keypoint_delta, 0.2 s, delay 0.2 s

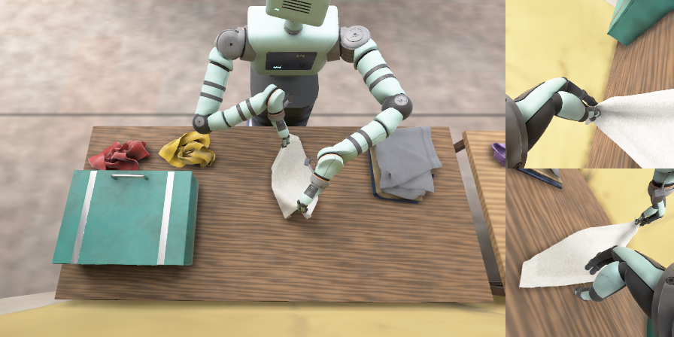R 112 1040 496, 0 100 0, 36 0 -93, 37, tips 13 15 104, 18 64 105, 4 64 105. L 167 954 179, 0 91 -41, 65 32 69, 0, tips 14 -34 105, 18 -46 107, 4 -29 101. Base. Camera 1135, -1 94 33, 100 1 0

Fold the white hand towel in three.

R542525528512499508486499493t500500500i500500501m500500500 L500500500t504465480i497526486m500502498 B500500500
